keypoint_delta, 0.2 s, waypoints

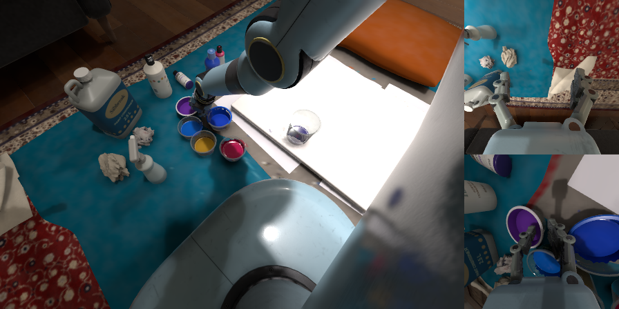R -132 615 477, -32 89 32, 87 41 -27, 24. L -481 321 70, 3 100 -4, -70 0 -72, 104. Head -46 65. Camera 666, 0 91 42, 100 0 0

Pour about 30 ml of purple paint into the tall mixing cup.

R497501500504502500503501497 L500500500 E500500
